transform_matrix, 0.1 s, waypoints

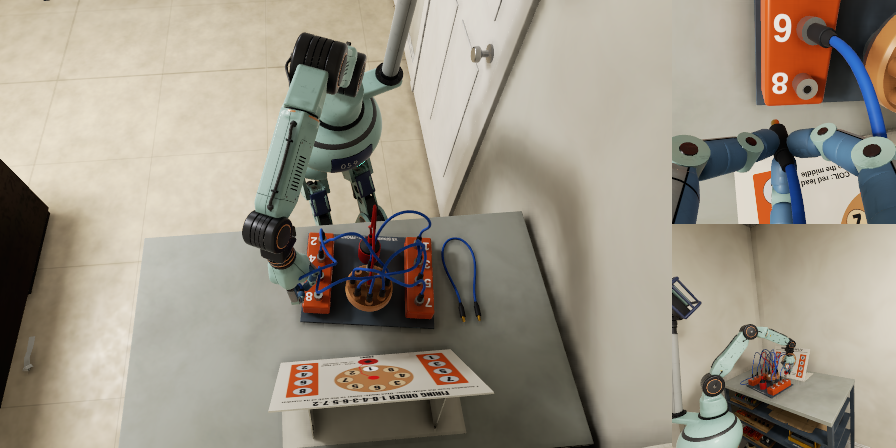R 459 -349 143, 17 14 -98, 82 53 22, 7, tips 0 -12 142, 10 5 142, -10 6 142. Base. Camera 875 -464 1213, -44 22 -87, 45 89 0
matrix: -0.547 0.820 0.169 0.459 0.837 0.530 0.137 -0.349 0.023 0.216 -0.976 0.143; gripper: 0.007; thumb: 0.000 -0.012 0.142; index: 0.010 0.005 0.142; middle: -0.010 0.006 0.142
base: 0.000 0.000 0.000

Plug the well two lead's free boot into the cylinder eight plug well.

matrix: -0.575 0.794 0.197 0.464 0.818 0.557 0.143 -0.336 0.003 0.243 -0.970 0.140; gripper: 0.029; thumb: 0.000 0.014 0.123; index: -0.023 -0.013 0.110; middle: 0.024 -0.013 0.109
base: 0.000 0.000 0.001
